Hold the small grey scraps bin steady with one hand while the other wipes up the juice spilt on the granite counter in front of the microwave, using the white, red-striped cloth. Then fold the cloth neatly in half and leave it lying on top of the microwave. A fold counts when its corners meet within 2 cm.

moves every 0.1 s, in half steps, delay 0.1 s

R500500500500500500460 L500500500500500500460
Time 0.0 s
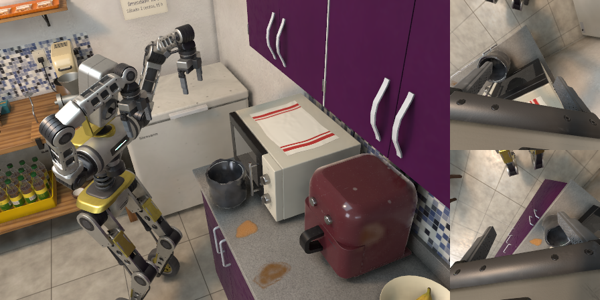C536 R406688556500600500542500591110e355655510 L454678610500600500542500591110e413657658

R514504497502504496460 L510504497498494498460
R533510492507510491460 L525510489494486497460e520510502
R561516487512516485484 L548520481487474495460e537520504
R587522483516522478500 L568528475483464494460e545526503
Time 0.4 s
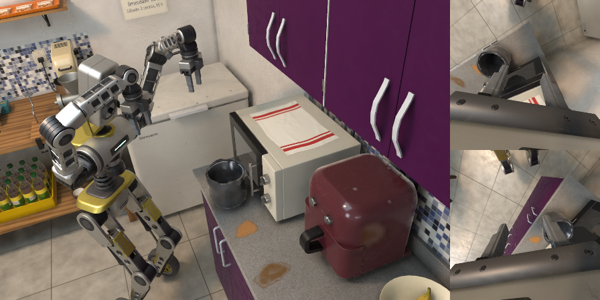C536 R411689555504600503546495588055e355656509 L457679608502600497536502593043e415658659

R600526479518526476500 L577532470481458492470e549532503
R606528477517528474500 L579532467479456490500e548534501
R608528476519528472500 L581532469479456490500e544534499
R606526477519528472500 L581532471479454490500e538530496
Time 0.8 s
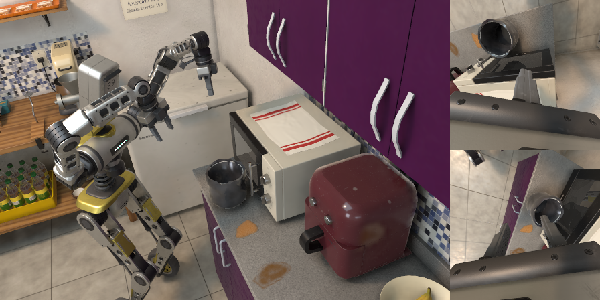C536 R432695550524596513560475576056e360659506 L474686602511598484506515599000e425664659

R606526477519528472500 L581532469479454488500
R608526476519530472500 L581530469479456488500
R608524476519530470500e528516495 L583530471481456490500e529522487
R608524474519528470500e528514499 L583530471481454490500
